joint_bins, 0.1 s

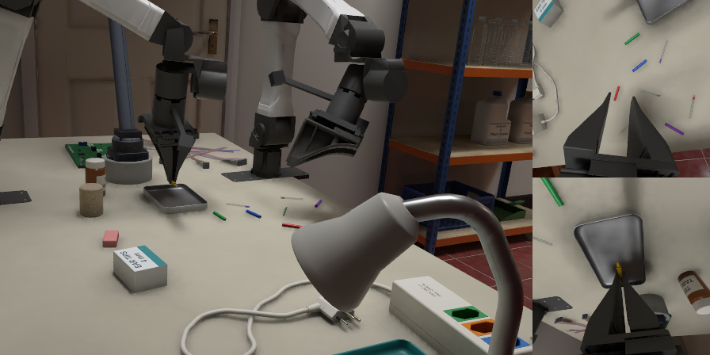R joints 71 18 99 66 76 -108, 173 28 48, -24 3 -97, -3 -100 -3, 5. L joints -1 -1 117 57 59 48, 319 190 109, 10 -51 -85, -72 55 -42, 30. Camera 1100 -347 339, -82 51 -27, 51 86 7

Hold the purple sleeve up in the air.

128 129 129 128 128 128 0 128 128 128 128 128 129 101
